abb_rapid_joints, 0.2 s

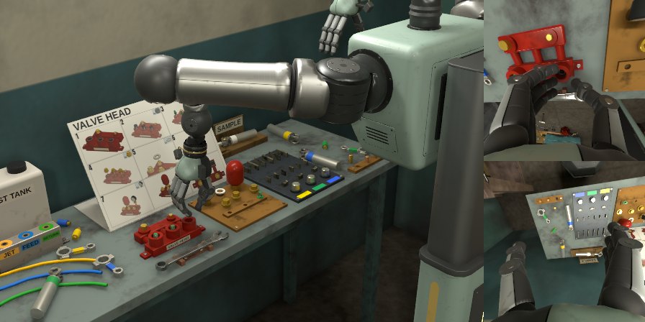R joints 152 35 -133 110 -75 44 62, 475 -240 396, 0 0 -100, 0 100 0, 126, tips 0 -75 145, 23 74 147, 0 74 147, -23 74 147. L joints 101 52 -121 110 -72 -6 -134, 475 330 74, 3 12 -99, -18 -98 -12, 21, tips 0 20 145, 23 -18 146, 0 -18 147, -23 -18 146. Torso joints 782. Base. Camera -693 1105 873, 70 -57 -43, -64 -77 -3
T_ROB_R: MoveAbsJ [151.6,35.3,-132.6,109.6,-74.6,43.8,61.6], vmax, fine, tool0;
T_ROB_R: g_MoveTo 126.1;
T_ROB_R: Set_thumb [0.0,-75.3,145.1];
T_ROB_R: Set_index [23.0,73.7,146.7];
T_ROB_R: Set_middle [0.0,73.7,146.7];
T_ROB_R: Set_ring [-23.0,73.7,146.7];
T_ROB_L: MoveAbsJ [101.0,52.1,-121.1,110.2,-71.6,-6.4,-134.0], vmax, fine, tool0;
T_ROB_L: g_MoveTo 20.6;
T_ROB_L: Set_thumb [0.0,19.9,144.9];
T_ROB_L: Set_index [23.0,-17.6,146.1];
T_ROB_L: Set_middle [0.0,-18.5,146.6];
T_ROB_L: Set_ring [-23.0,-18.0,146.3];
Set_torso [781.6];
Set_base [0.0,0.0,0.0];

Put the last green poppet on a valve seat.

T_ROB_R: MoveAbsJ [151.6,35.3,-132.5,109.7,-74.6,43.8,61.7], vmax, fine, tool0;
T_ROB_L: MoveAbsJ [98.9,45.0,-118.5,110.9,-72.6,-6.2,-126.0], vmax, fine, tool0;
T_ROB_L: g_MoveTo 20.3;
T_ROB_L: Set_thumb [0.0,20.4,145.1];
T_ROB_L: Set_index [23.0,-17.4,146.2];
T_ROB_L: Set_middle [0.0,-18.4,146.5];
T_ROB_L: Set_ring [-23.0,-18.1,146.2];
Set_base [0.0,-0.1,0.0];
